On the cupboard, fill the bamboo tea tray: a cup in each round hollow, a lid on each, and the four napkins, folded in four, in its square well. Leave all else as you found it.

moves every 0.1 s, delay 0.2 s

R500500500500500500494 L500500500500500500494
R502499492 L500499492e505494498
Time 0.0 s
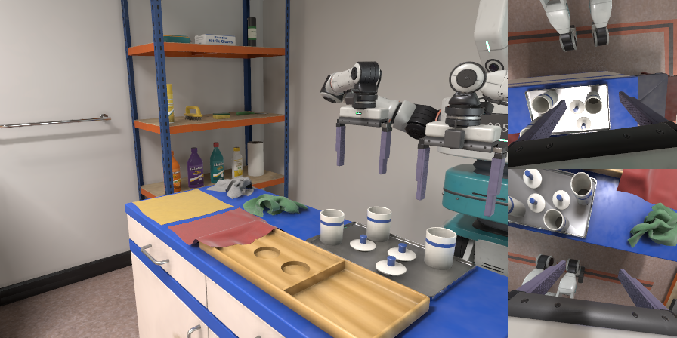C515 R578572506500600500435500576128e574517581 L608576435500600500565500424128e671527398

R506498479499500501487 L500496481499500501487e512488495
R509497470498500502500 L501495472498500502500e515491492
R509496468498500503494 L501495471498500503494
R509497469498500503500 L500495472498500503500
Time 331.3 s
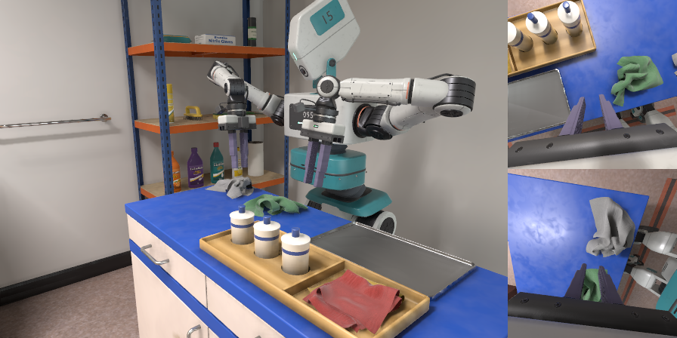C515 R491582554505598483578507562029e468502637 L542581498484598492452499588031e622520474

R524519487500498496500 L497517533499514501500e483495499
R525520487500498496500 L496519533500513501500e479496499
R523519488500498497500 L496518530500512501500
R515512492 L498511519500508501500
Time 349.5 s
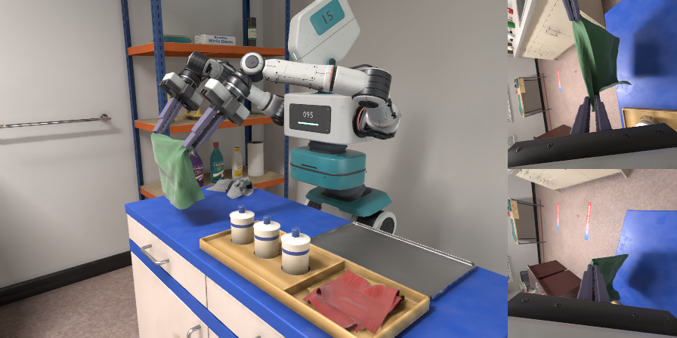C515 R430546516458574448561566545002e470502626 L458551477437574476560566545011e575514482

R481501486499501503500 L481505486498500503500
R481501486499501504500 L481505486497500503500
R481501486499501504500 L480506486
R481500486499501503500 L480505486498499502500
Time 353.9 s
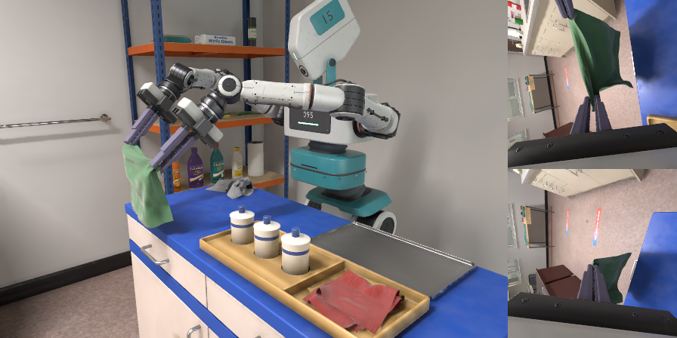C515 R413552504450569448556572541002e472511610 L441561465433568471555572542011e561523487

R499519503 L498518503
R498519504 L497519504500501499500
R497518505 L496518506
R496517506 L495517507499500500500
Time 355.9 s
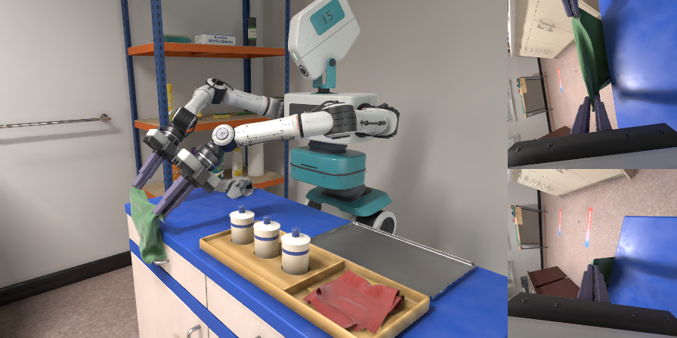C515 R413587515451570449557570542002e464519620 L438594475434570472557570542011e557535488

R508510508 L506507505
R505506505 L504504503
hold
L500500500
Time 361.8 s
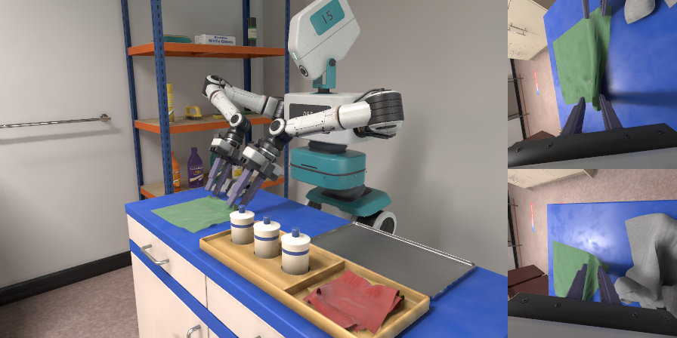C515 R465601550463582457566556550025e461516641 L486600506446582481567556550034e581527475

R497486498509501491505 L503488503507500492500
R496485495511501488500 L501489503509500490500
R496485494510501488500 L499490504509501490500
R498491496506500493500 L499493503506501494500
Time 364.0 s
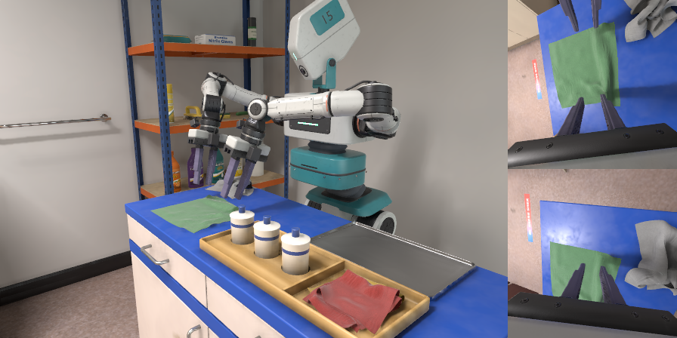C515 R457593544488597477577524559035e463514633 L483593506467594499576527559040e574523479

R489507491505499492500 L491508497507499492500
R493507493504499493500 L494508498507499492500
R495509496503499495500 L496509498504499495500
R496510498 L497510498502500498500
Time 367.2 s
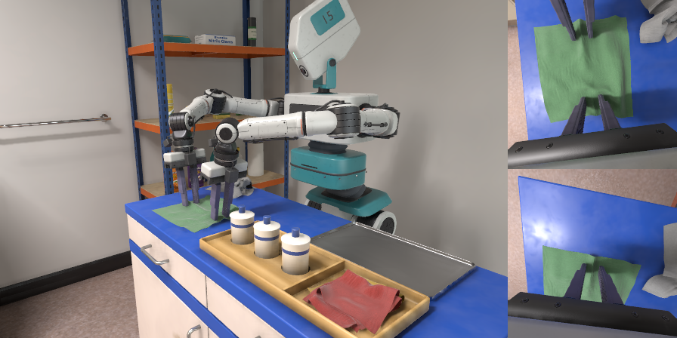C515 R449607536509599490578500563029e463529615 L475607505487598516577500564030e559535486

hold
R500504501501500500490 L501504500500500500490
R500504501501500500490 L501504500500500499490
R500504501500500500490 L500504499500500499490
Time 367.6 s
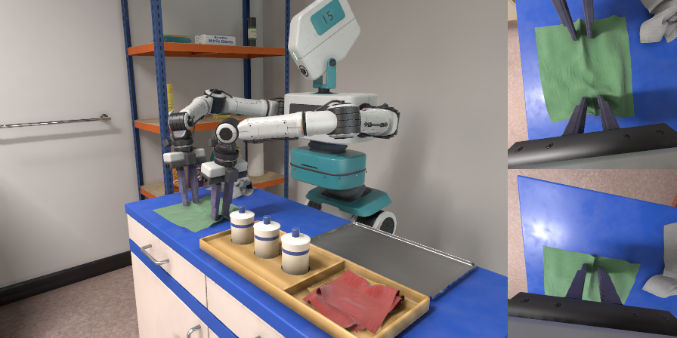C515 R449607536509599489578500563026e463530615 L475607505486598516577501563026e559535486

R500504501500500500490
R499504500501500500495
L501504500500500500495
hold
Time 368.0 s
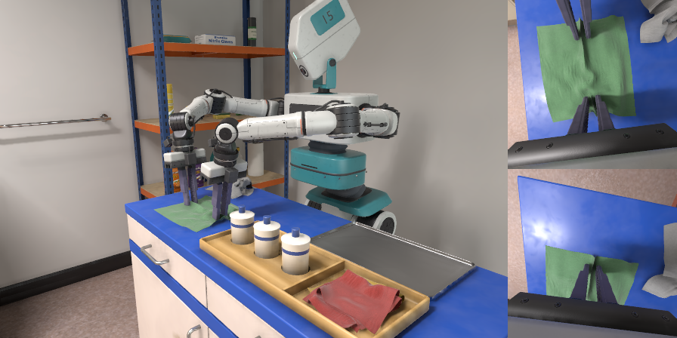C515 R449607536509599489578500563016e463529615 L475607505487598516577500563017e559535486

R500504501
R500505501500500499494 L500503499500500499494
R500504501500500499494 L500504499500500499494
R500504501500500500495 L500504500500500500495
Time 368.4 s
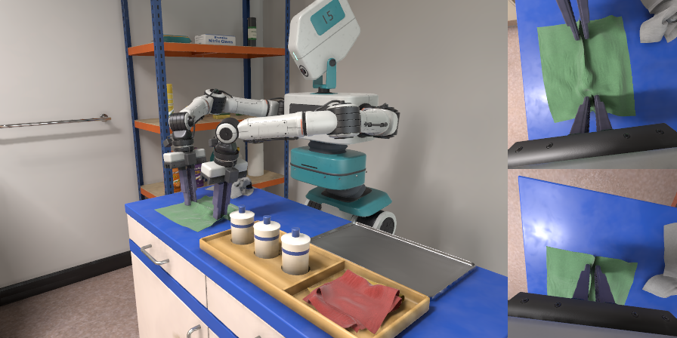C515 R449607536509599489578500563003e463529614 L475607505486598516577501563003e559535486

hold
R500505501
hold
R500504501
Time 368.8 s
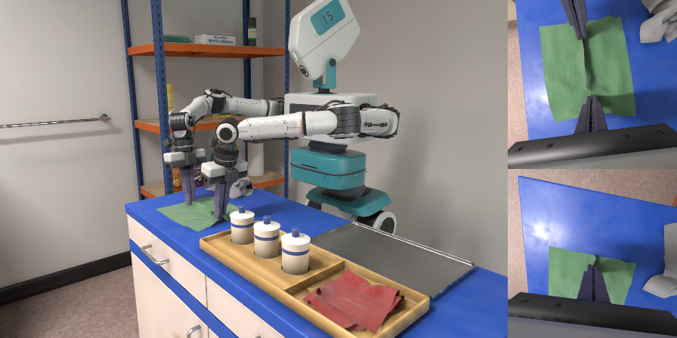C515 R449607536509599489578500563002e463529615 L475607505486598516577501563002e559535486

hold
L501503499
R500505501
hold
L500504500
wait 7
R499496501500500500500 L500495499499500501500
R499487501499500501500 L500486499
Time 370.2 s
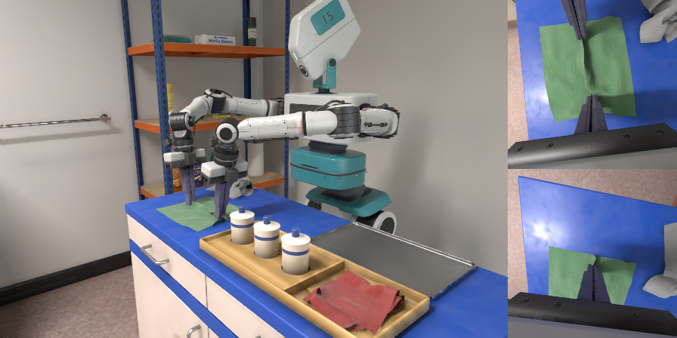C515 R449607536509599489578500563002e463529615 L475607505486598516577501563002e559535486

R499480500498500503500 L499480499498500502500
R499479500498499503500 L499479499498500503500
R498481499498499502500 L498481497498500503500
R497482498498500502500 L498482497498500502500
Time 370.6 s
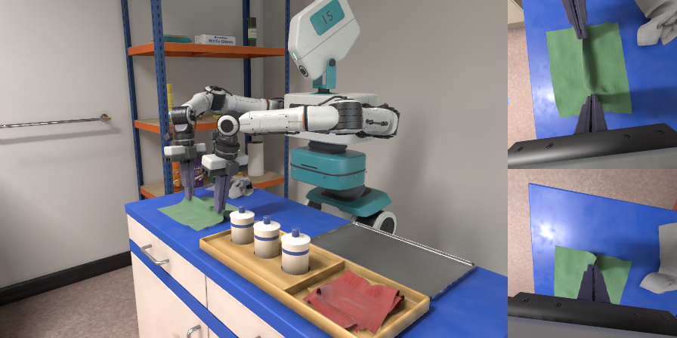C515 R449602536506599487578504563002e463527617 L475601505484598513577504563002e560533486

R497482498498500503500 L497482497498500502500
R498482498498500503500 L497483497498500503500
R498483496497500503500 L497483495497499504500
R497484494496500504500 L497484494496500504500
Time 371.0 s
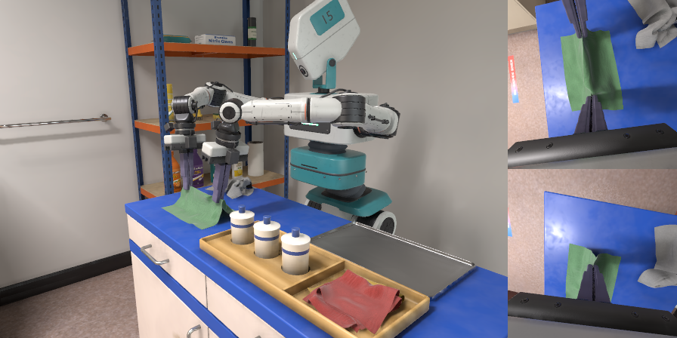C515 R448593535502599484577509563002e463522619 L474593503480597511577509563002e562528485

R495485492496500505500 L496485492496500505500
R495486490496500505500 L495485489496500505500
R495485486496500505500 L494486486496500505500
R494485484496500505500 L493486484496500505500
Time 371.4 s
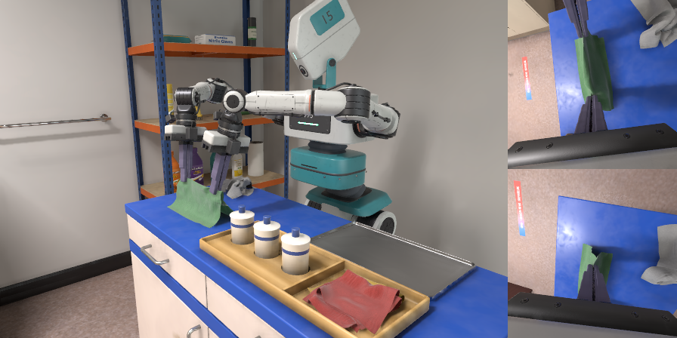C515 R446586533496598479576517563002e464519621 L473586500473596505576518563002e564525484

R493487482496500505500 L493486483496500505500
R492488481495500506500 L493487482496500505500
R492487480495500506500 L492487480495500505500
R492488480496500505500 L492488480496500505500
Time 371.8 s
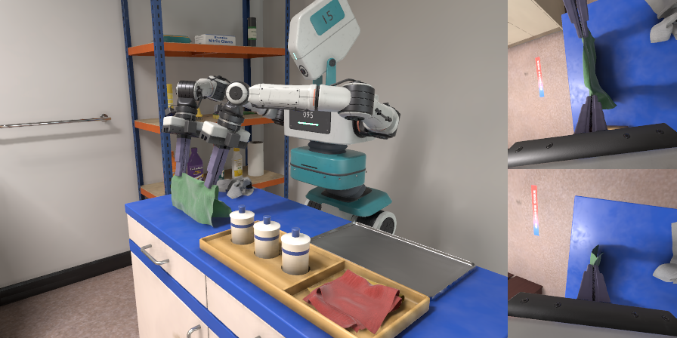C515 R443580525489596473574526561002e465517618 L470580493467594500574527561002e566523484

R495493487 L495493488497500503500
R498498495499500501500 L499498496
R500500500
hold
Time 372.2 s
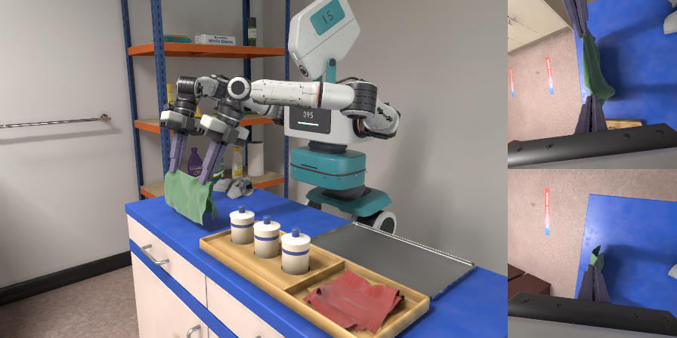C515 R441576519484594469573533560002e468516613 L467576487461592495573534559002e567522483

hold
hold
hold
hold
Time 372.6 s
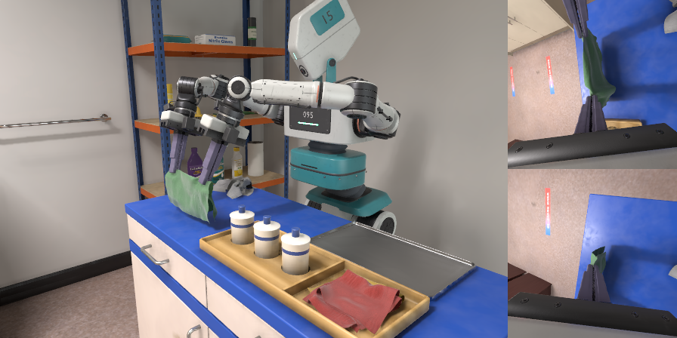C515 R441576519483593468573533560002e467516614 L467576487461592495573534559002e568521483

hold
hold
hold
hold
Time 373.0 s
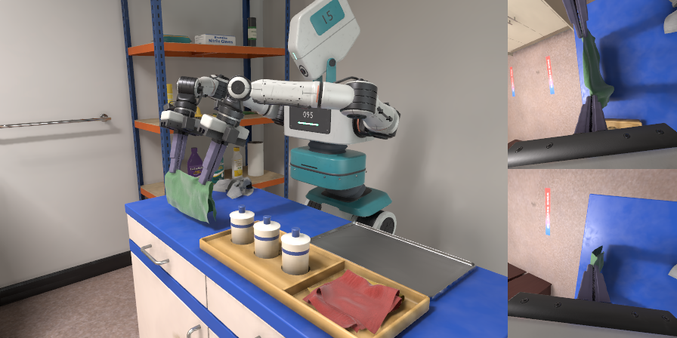C515 R441576519483593468573533560002e467516614 L467576487462592495573534559002e568521483

hold
hold
hold
hold
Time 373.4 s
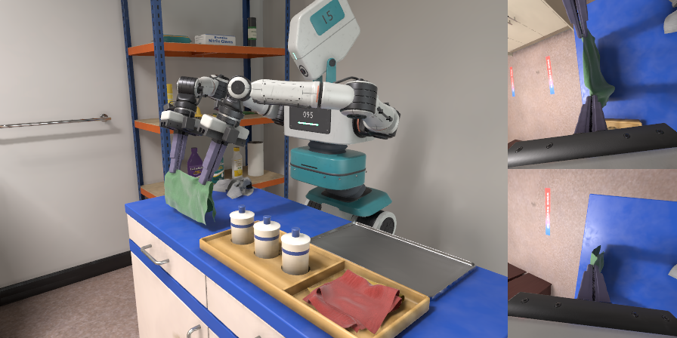C515 R441576519483593468573533560002e467516614 L467576487462592495573534559002e568521483

hold
hold
hold
R502503502499500501500 L502504502500500501500
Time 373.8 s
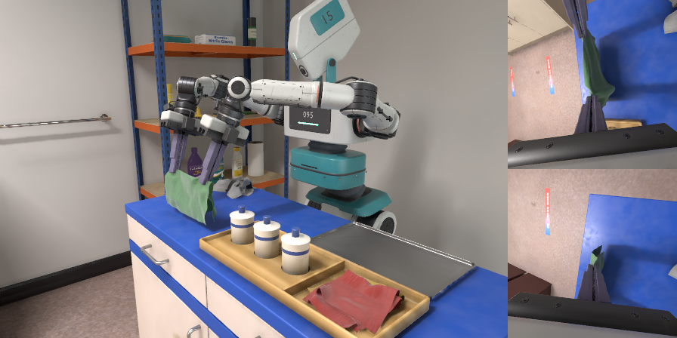C515 R441576519483593469573533560002e467516614 L467576487462592495573534559002e568521483

R504506503498500502500e498495510 L504507504499500503500
R505507504498500503500 L505508505498500503500
R506508505498500503500 L505508505498500503500
R506509506498500502500 L506509505498500502500
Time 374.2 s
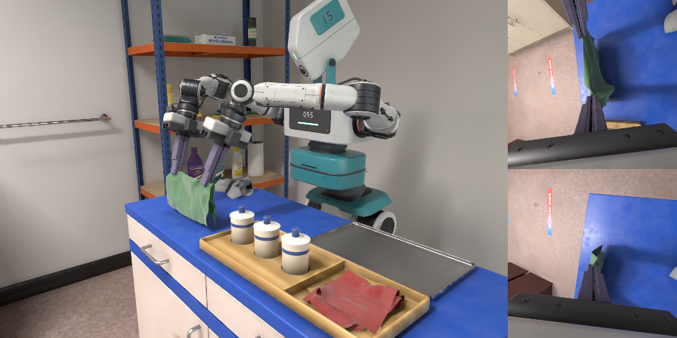C515 R442578519482593467572535560002e467515616 L468578488460591494572536559002e569522482

R507508506497500502500 L506509506498500502500e509499496
R508508506497500502500 L507509506498500502500e509499496
R508509506498500502500 L508510506499500502500e509500496
R508510506499500502500 L508510507499500502500
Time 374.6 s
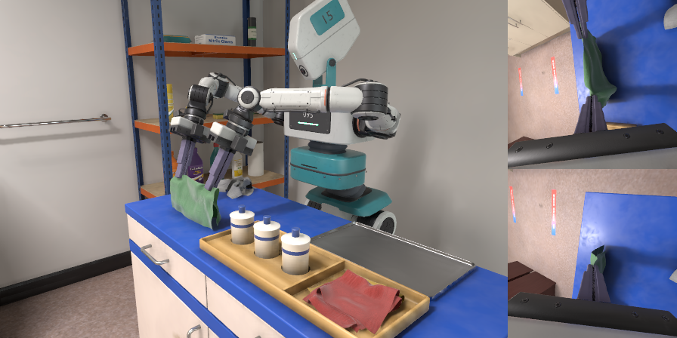C515 R445582522478590463570541558002e466514621 L471582491456589491571541558002e573522480

R509510507498500502500 L508510507498500502500
R509510508498500502500 L508509508498500503500
R509511508498500502500 L509510507498500503500
R509511507498500503500 L510511507498500502500
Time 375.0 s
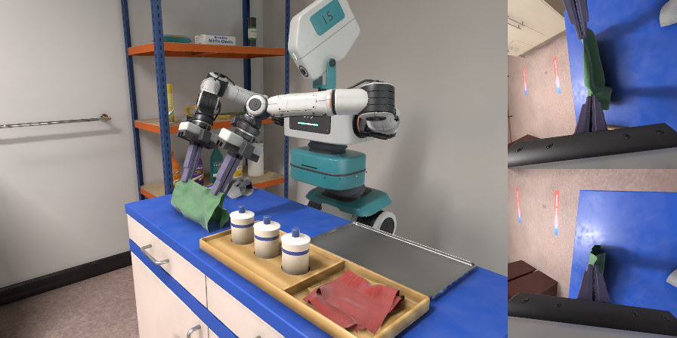C515 R449586525475588461569545557002e465513625 L474586494453587489569545557002e577522478

R509511508 L510511508498500502500
R510510508499500502500 L509510508498500502500
R510510508498500502500 L510511508498500502500
R509511508498500502500 L510511508498500502500
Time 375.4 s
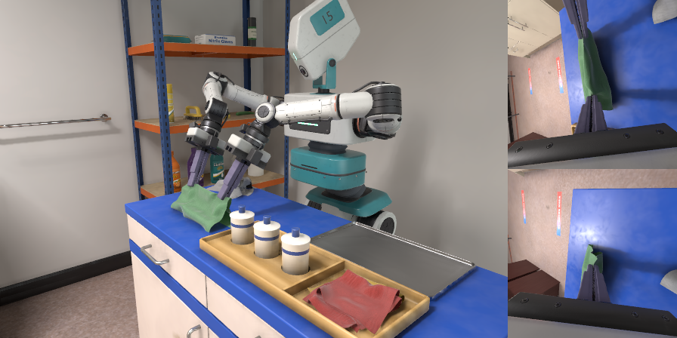C515 R453591528472586459568549555002e464513628 L479591497449585486567549555002e581523476

R509510508498500502500 L509510508499500502500
R510510508498500502500 L510510508499500502500
R510510508499500502500e500498502 L510510508498500502500
R510510509499500502500 L510510509498500502500
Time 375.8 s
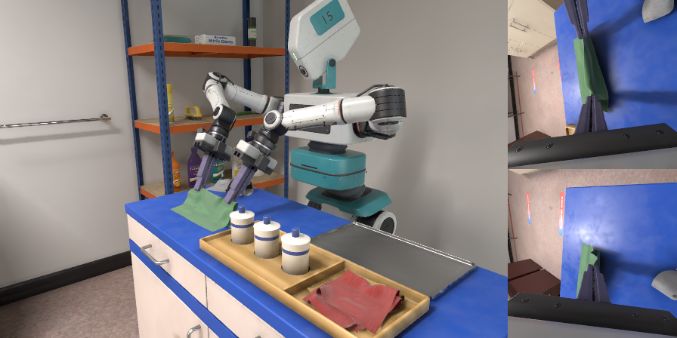C515 R456595531469584456566552554002e464513631 L482595500447583484566552554002e583525475

R510510509499500502500 L510510509
R510511509499500502500 L510510508499500501500
R510509508498500502500 L510510508498500502500
R510508508 L510509508498500502500
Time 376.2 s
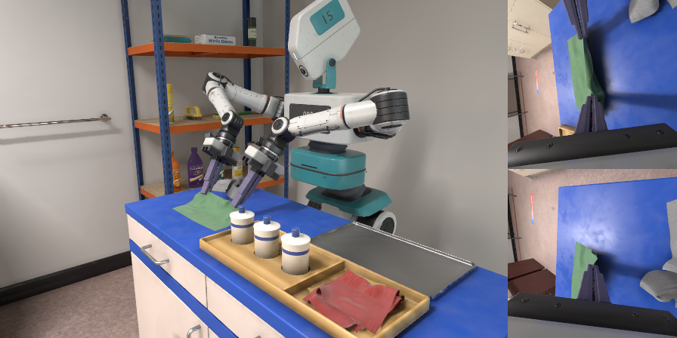C515 R462600536466582454564556553002e463514632 L487600504445581482564556553002e584527474

R509507508499500501500 L509507507499500502500
R508506507499500502500 L508505507499500501500
R507505506 L508505507e498500501
R507504505 L507504506e500498500
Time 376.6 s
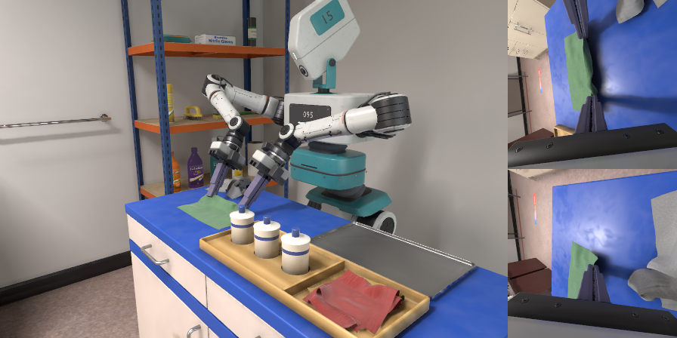C515 R466603539464580452563559551002e462516633 L492603507442579480562559552002e585529473

R507504505 L506503505500500501500
R507503505499500501500 L506503505
R506502505 L506503505499500501500
hold
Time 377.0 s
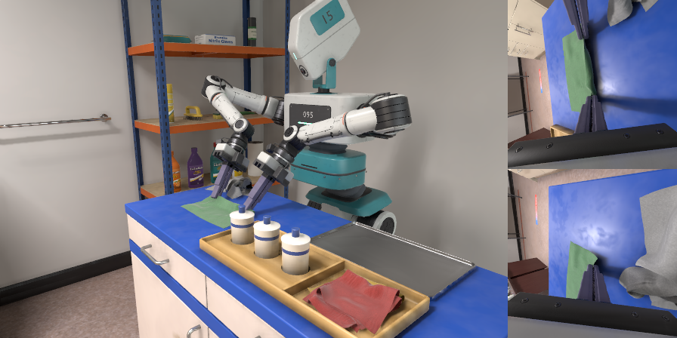C515 R469605541463580452562559551002e462517633 L494605510441578480562559551002e585530473

hold
R500500500
R500500500
R500500500500500500510 L500500500500500499510
R498500499500500500507e502497498 L499500499500500499507
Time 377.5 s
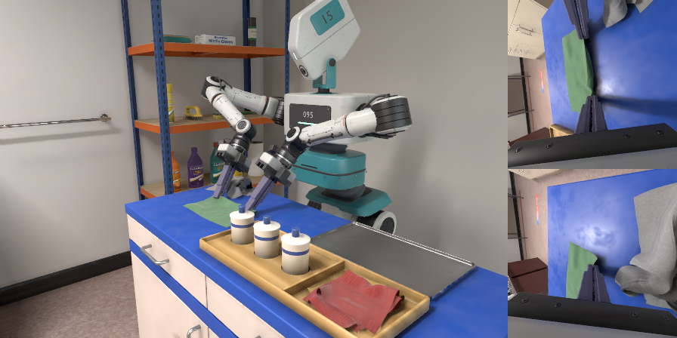C515 R470605542463579451562560551002e461517633 L496605511441578479561560551002e585530473

R497499497500500500514 L497500498500500500514
R498498498 L497499498
R499497499500500500509 L499497499500500500507
R501494502 L502494500
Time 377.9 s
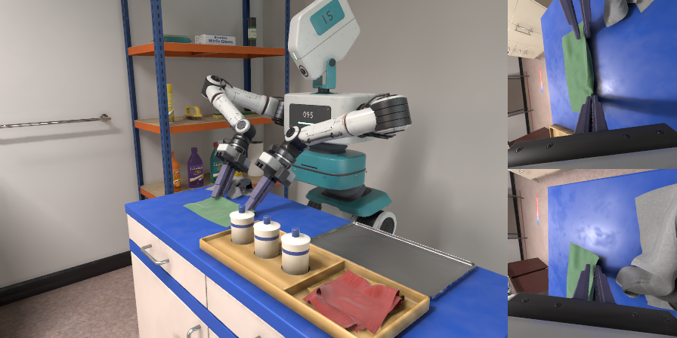C515 R469605542463579451562560551009e462516633 L495605511441578479562560551011e585530473

R503490504 L505490501
R505486507 L509486503
R506485509 L511485504
R504490506 L507490503
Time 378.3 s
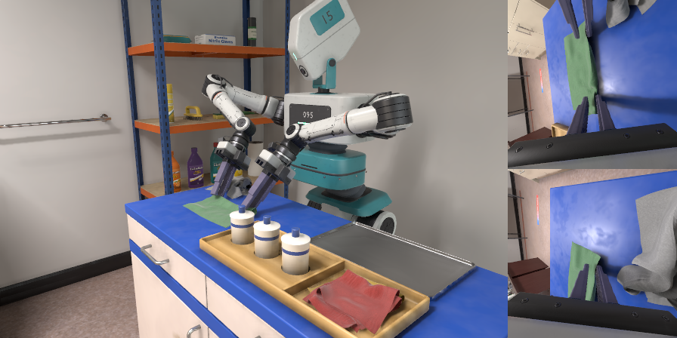C515 R470602543463579451562560551018e462515634 L496602511441578479562560551018e586529473

R502497502500500500503
hold
hold
hold
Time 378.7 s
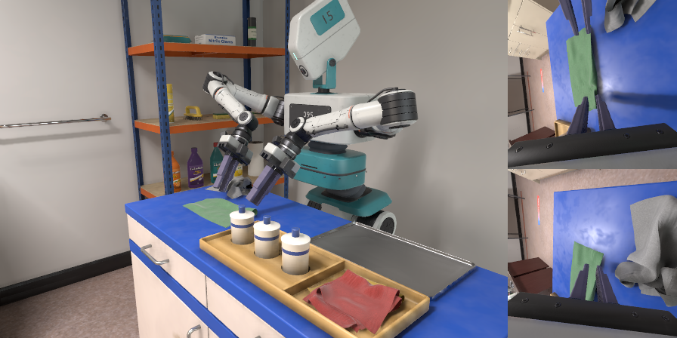C515 R472598545463579451562560551018e463513637 L499598512441578479562560551018e589527473

hold
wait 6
R497497496499499499500 L496495484497498498500
R495494492498498498500 L492492468494495497500e499489503
R494494491497497497500 L490493465493494496500
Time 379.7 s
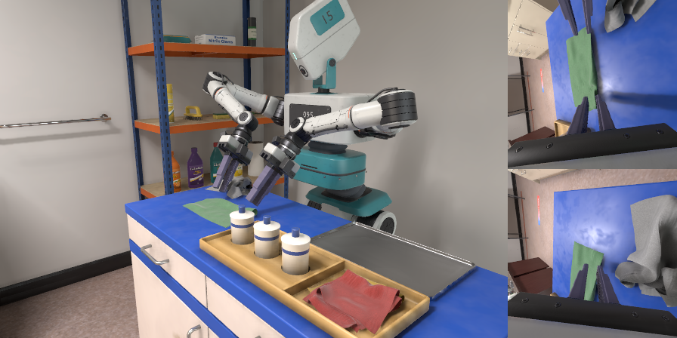C515 R472598545463579451562560551021e463513637 L499598512441578479562560551018e588527473

R494497491497497497500 L490495470493494496500
R494500491498498498500 L491499475494495496500
R494501490499498499500 L491502478495496497500
R495503489499498498500e500501496 L491505481496496498500
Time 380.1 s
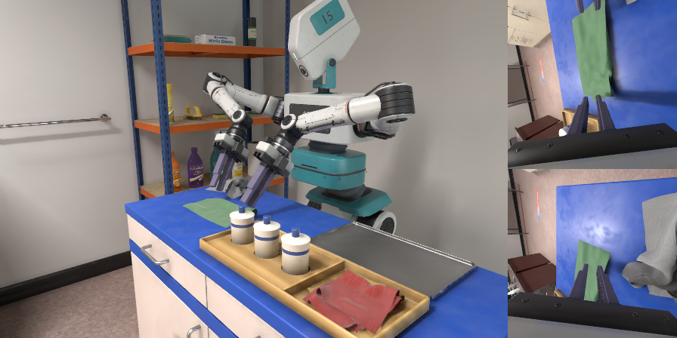C515 R469596541467578447562560551021e462514640 L495595498448579467561561550018e586523474

R496505490 L492507483497496498500
R496505493499499498500 L494508487497497497500
R497505495 L496507492497497498500
R499506498499499499500 L497507497498498499500
